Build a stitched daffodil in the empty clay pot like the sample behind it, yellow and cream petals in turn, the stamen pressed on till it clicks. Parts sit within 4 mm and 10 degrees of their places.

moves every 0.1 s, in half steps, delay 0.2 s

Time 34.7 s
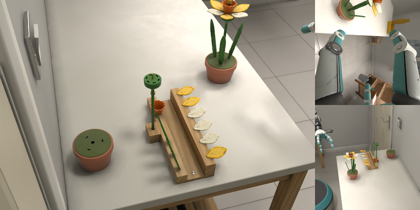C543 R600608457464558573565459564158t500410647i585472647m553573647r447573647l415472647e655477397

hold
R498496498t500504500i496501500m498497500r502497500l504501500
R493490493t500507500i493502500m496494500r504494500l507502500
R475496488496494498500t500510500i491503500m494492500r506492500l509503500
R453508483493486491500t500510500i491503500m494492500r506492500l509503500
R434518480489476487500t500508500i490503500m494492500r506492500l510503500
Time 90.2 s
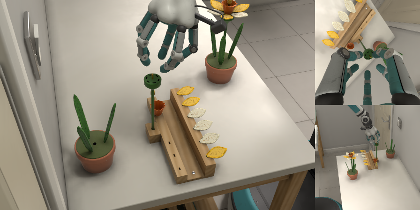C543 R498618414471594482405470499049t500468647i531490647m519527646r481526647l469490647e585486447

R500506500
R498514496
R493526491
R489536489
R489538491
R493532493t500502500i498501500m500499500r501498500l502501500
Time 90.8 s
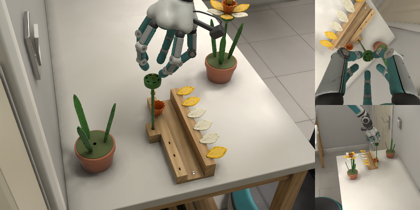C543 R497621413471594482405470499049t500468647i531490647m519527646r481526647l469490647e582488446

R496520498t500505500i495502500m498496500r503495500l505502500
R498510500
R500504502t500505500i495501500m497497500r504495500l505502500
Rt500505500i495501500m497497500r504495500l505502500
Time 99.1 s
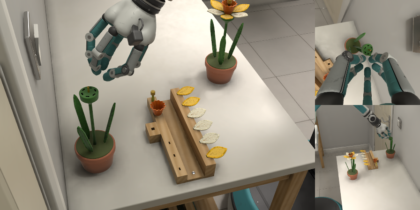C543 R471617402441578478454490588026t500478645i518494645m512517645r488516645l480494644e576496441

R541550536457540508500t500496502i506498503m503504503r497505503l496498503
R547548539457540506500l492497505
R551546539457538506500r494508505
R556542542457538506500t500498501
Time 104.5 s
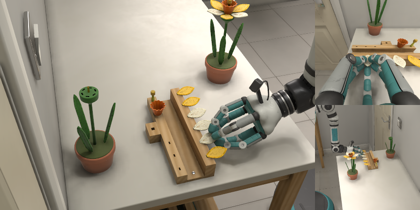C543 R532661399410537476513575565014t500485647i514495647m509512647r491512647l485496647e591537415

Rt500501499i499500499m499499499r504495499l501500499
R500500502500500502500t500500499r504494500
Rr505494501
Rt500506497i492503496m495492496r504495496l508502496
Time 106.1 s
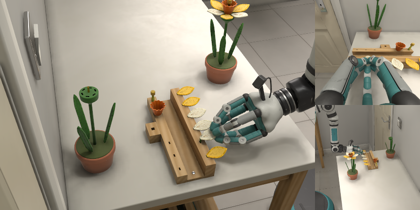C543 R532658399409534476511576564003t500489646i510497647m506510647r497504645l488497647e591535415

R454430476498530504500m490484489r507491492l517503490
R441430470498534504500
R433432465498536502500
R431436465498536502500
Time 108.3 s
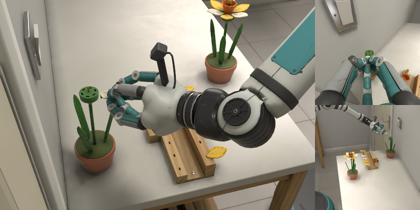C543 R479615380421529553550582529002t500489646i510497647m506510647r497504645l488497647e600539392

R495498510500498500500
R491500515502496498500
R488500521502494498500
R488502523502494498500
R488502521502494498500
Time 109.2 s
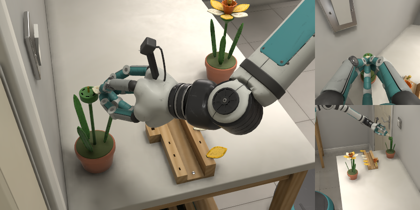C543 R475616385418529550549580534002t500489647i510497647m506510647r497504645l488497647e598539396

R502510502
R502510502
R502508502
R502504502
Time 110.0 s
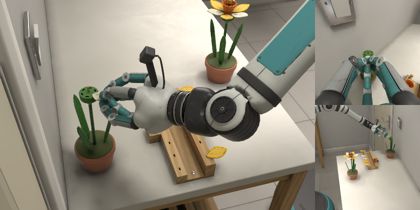C543 R474620385418529549549580534002t500489647i510497647m506510647r497504645l488497647e598542395

Rt499510494i485504491l518503489
hold
hold
hold
Rt499507495i489503493m493488492r506493494l514502492
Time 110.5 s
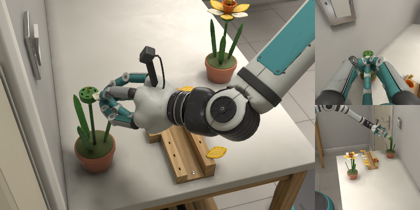C543 R474620385418529549549580534002t500489646i510497647m506510647r497504645l488497647e598542395

Rt500503499i496501498m497496498r502498498l505501498
Rt500499500i501500500m500501500r500501500l499500500
Rr500501500
Rm500500499r500501499
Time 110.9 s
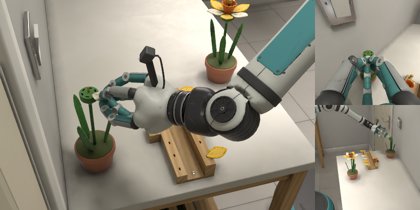C543 R474620385418529549549580534005t500488647i512496647m506512648r496505645l486497648e598542395

Rt500499499i501500499m500500499r499501499l500499499
Rt500497499i503499499m502501499r498502499l498499499
Rt500493500i507498499m504504499r495507501l495498499
Rt500491500i509497499m506505499r493511502l493497499
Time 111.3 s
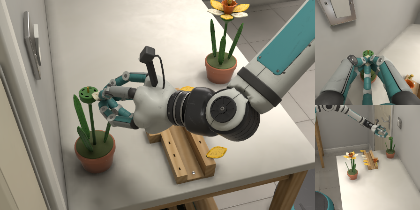C543 R474620385418529549549580534008t500486646i513496647m507513647r495506644l484496647e598542395

Ri508498500m505505500r493511502l494497500
Rt500496500l497498500
Ri502499501r497504501
hold
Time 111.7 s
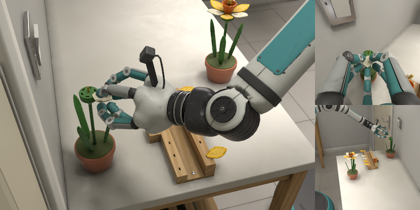C543 R474620385418529549549580534028t500478646i522493646m513518647r488517646l478493646e598542395

hold
R510496499
R519492492
R532486483
R546486478500496500500
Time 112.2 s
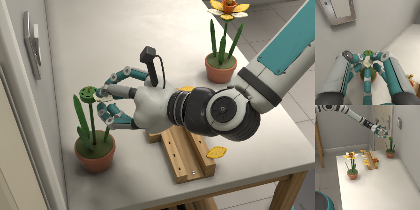C543 R475620384418529549549580534030t500477646i522492647m513519647r487518646l478493646e598541395

R564490484500488498500
R579496493500480496500
R590508505500476496500
R595526511501472494500
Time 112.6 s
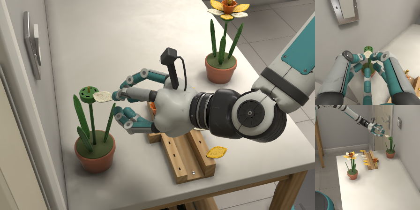C543 R487618380415530544547580537030t500477646i522492647m513519647r487518646l478493646e604527393

R597542517501468494500
R596550523503468494500
R592554525503470494500
R588556524501470494500
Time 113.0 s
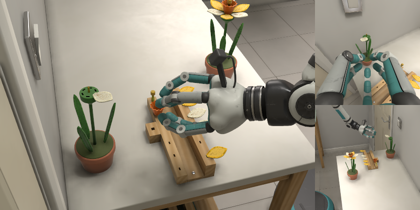C543 R507624381409533524541578548030t500477646i522492647m513519647r487518646l478493646e608516396

R586560526501468494500
R584566526501468494500
R578570526501468494500
R572574523501468494500
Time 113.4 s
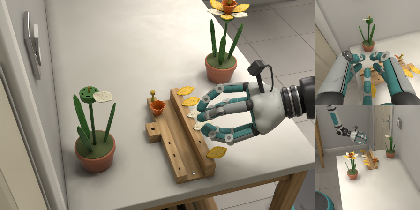C543 R527638386407537503531575558030t500477646i522492647m513519647r487518646l478493646e606517398

R556576519500470496500
R537576516500472496500
R519556510500480496500
R508522505
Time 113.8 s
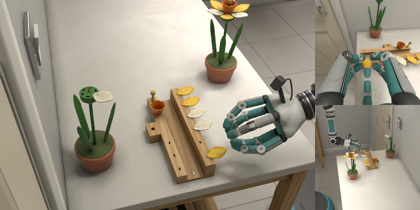C543 R541655389410540482520574564030t500477646i522492647m513519647r487518646l478493646e598529403

hold
hold
hold
hold
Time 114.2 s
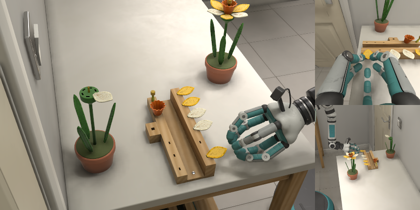C543 R542660390412541476517574565030t500477646i522492647m513519647r487518646l478493646e596532404

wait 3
R498500502
R492500501
R486500499
R480502498
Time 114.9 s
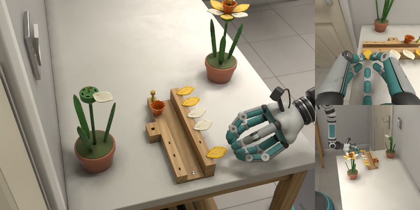C543 R541660390412542477517574565030t500477646i522492647m513519647r487518646l478493646e596532404

R476504498
R476504498t500501500i498501500m499498500r501499500l501500500
R482502498500500502500t500504500i495502500m497495500r503497500l504501500
R490500499499500506500r503496500
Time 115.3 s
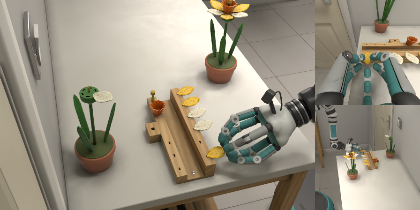C543 R537661389412542477517574565030t500477646i522492647m513519647r487518646l478493646e595533405

R496498502497500508500t500504500i495502499m496495499l504501500
R500498502497500508500t500504500i495502499m496495499r503496500l505502500
R504500502499500506500t500504500i495502500m497495500r503496500
R504500502499500506500t500504500m497496500r503496500l505502500
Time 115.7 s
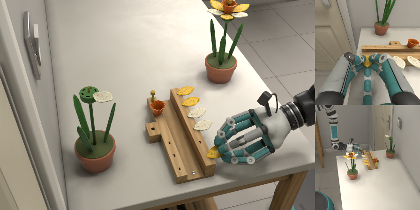C543 R534661388410537476514575565018t500482646i516495646m509513647r490514647l483494647e594536405

R502498502497500506500t500504500i496501500m497496500r503496500l505502500
R500498502t500504500i500500499m500500499r503496500l505501500
Rt500499500i500500499r503495500l506501499
Rt500499500r504495500l507502499
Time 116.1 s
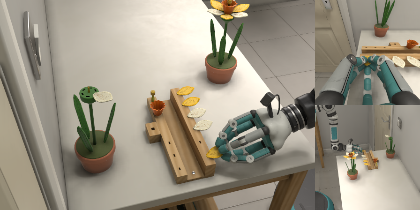C543 R535661388409534476511576564010t500486647i514495647m507510648r493510647l487496648e594538405

Rr505493501l508502500
Rl509502501
Rt500505498i494502497m496495497r504492494l508502494
Rt500509495i489504493m493490493r507488488l514504488
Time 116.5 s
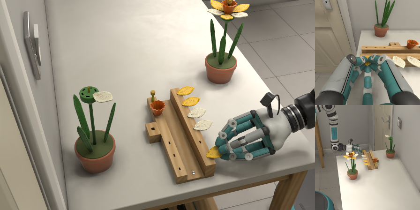C543 R535661388409534476511576564010t500485647i514495647m509511647r496508651l490497651e594538405

Rt500512493i485505491m490487490r509485485l517506484
R502496502t500510494i487505493m491488491r509486488l517506487
R502492502
R502486502i489504493r507489491
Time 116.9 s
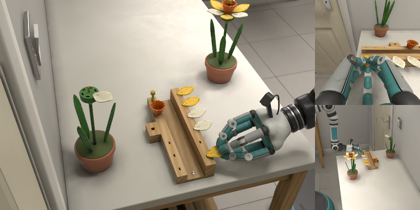C543 R534661388409534476511576564003t500488645i511496645m508510645r498504645l490497648e594538405

R502482502t500507496i491504494m492490493r505491493l515504490
R502476502t500506497i493503496m494492495r504493495l513504492
R496466504
R475446512498496502500
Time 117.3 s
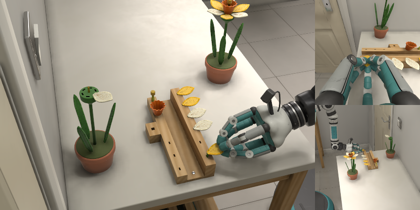C543 R534659388409534476511576564004t500488645i511496645m508510645r498504645l490497648e594536405

R454426520496492504500
R437420526496492504500
R427424529496492502500
R421430531496492502500
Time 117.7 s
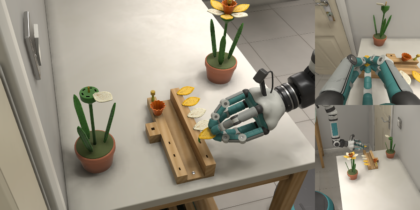C543 R525644392410532471507578563004t500487646i512496645m508510646r498504645l490497648e596523414

R417432530496492504500
R415436530496492504500
R415438528496492502500
R413440526496492502500
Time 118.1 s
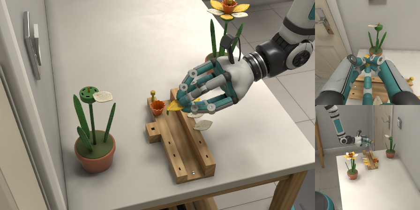C543 R507629397411529465502580561004t500487646i512496645m508510646r498504645l490497648e597515426

R411446524496492504500
R414456516496492504500
R423468509498494502500m493491494r505492494l514504491
R455482504498496500500t500508496i491504495m492490493r506491493l515504490
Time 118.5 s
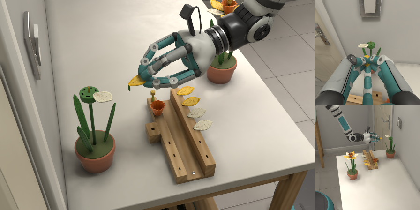C543 R489619402413527459497581558004t500487646i512496645m508510646r498504645l490497648e597514431

R488492501t500509495i489504493m491489492r507489492l517505489
Rt500507496i491504494m492490493r506491493l515504490
Rt500506497i493503496m494492495r504493495l513504492
hold
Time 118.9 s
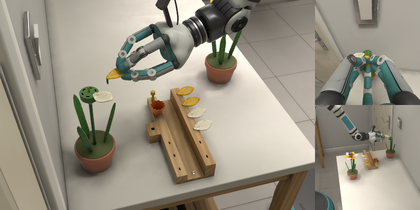C543 R481616402414526457496582557004t500488645i511496645m508510646r498504645l490497648e595517434

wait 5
R502498500
hold
hold
hold
R498498500502500500500
R494498497504500502500
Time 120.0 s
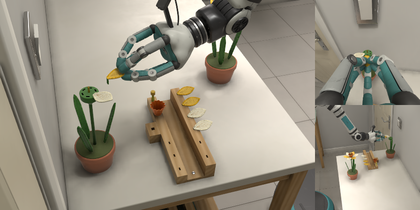C543 R481616402414526457496582557004t500487646i512496645m508510646r498504645l490497648e595517433

R489500493506500503500
R483500488510500501500
R479500488510500501500
R481500490510500501500
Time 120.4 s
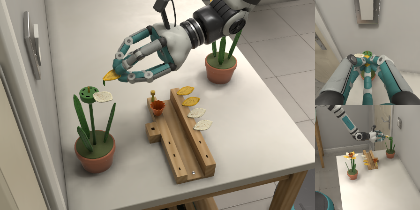C543 R478616400413527458495579561004t500487646i512496645m508510646r498504645l490497648e594518432

R488504497
R496506500502500500500
R500508500
R500508500
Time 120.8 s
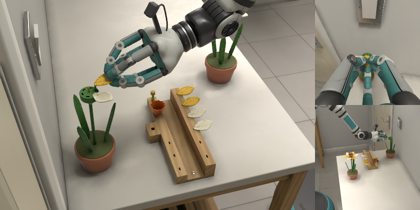C543 R475618399413529459495576565004t500487646i512496645m508510646r498504645l490497648e594520431

R500508502
R502510502
R502508502
R502504500
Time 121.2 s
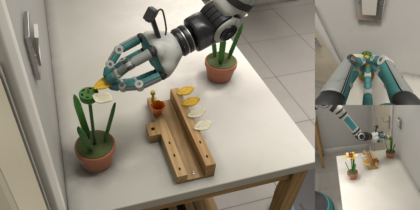C543 R475620399413529459495576565004t500487646i512496645m508510646r498504645l490497648e593522431

hold
hold
hold
hold
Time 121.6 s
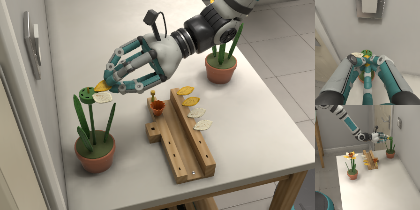C543 R475621398413529459495576565004t500487646i512496645m508510646r498504645l490497648e592523431

R502498502
hold
hold
hold
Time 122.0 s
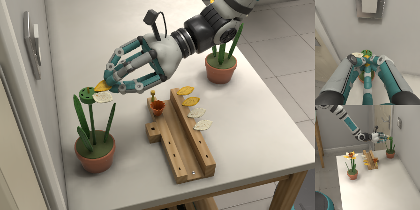C543 R475621399413529459495576565004t500487646i512496645m508510646r498504645l490497648e592523431

R503498494500510500500
R503496488502520498500
R504494482502528496500m493491494r505492494l514504491
R504496480502534496500l513504492
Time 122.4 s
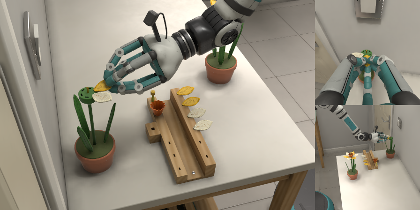C543 R475621397411529466500576565004t500488646i512496645m508510646r498504645l490497648e593522428

R504496478500538498500t499507496i492504496m493490494r505491494l515504491
R506498480500538500500t499508496i491504495m492489493r506490493l516505490
R504498480500538500500t499509494i489505493m491488491r507489491l518505488
R502498480500538500500t499509495
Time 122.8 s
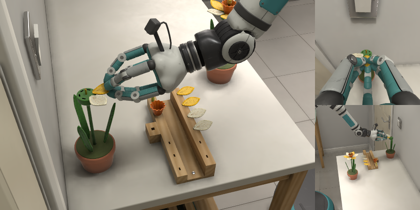C543 R475621394405531490518575563004t500488646i511496645m508510646r498504645l490497648e596521417

R502498482500538500500
R502498482500538500500l517505489
R500496482500538500500
R498498482500538500500
